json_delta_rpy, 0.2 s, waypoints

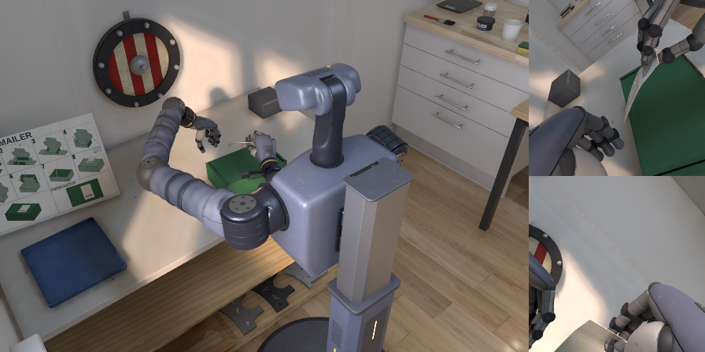R 535 -91 170, 91 -5 -41, 35 -43 83, 0, tips 15 42 123, 21 52 125, 4 53 125, -12 49 121, -28 50 110. L 635 12 144, 0 1 -100, -15 99 0, 36, tips 15 -22 124, 21 -73 125, 4 -72 125, -13 -73 122, -28 -75 110. Base. Camera -621 634 1143, 64 -43 -64, -58 -81 -3

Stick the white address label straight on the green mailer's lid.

{"right": {"position": {"x": -0.1, "y": -1.1, "z": -20.7}, "rotation": {"roll": -16.8, "pitch": 2.5, "yaw": 6.9}, "thumb": {"thumb_x": 1.2, "thumb_y": 10.6, "thumb_z": -3.6}, "index": {"index_x": -0.7, "index_y": -8.3, "index_z": -3.3}, "middle": {"middle_x": 0.3, "middle_y": -3.5, "middle_z": -1.6}, "ring": {"ring_x": 0.0, "ring_y": -0.7, "ring_z": -0.8}, "little": {"little_x": 0.2, "little_y": 0.9, "little_z": 0.0}}, "left": {"position": {"x": 1.1, "y": 0.2, "z": -0.8}, "grip": 0.38, "thumb": {"thumb_x": 0.1, "thumb_y": 0.7, "thumb_z": -0.2}, "middle": {"middle_x": 0.0, "middle_y": 0.1, "middle_z": 0.0}, "ring": {"ring_x": 0.0, "ring_y": 0.1, "ring_z": 0.0}, "little": {"little_x": 0.1, "little_y": 0.2, "little_z": 0.0}}, "base": {"forward": 0.1, "left": 0.0, "turn_left": 0.0}}
